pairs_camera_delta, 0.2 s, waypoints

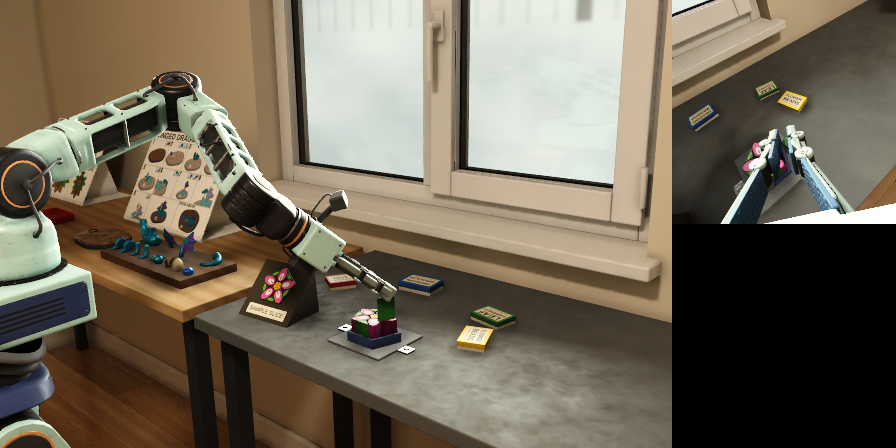R 77 109 1182, 75 52 41, 34 23 -91, 12. Base. Camera 1343, -4 -96 -27

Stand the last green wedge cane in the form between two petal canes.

position x=+3 y=+5 z=+20 rotation rx=+0.2 ry=-7.1 rz=-2.0 grip=-12 | base forward=+0 left=+0 turn_left=+0.0
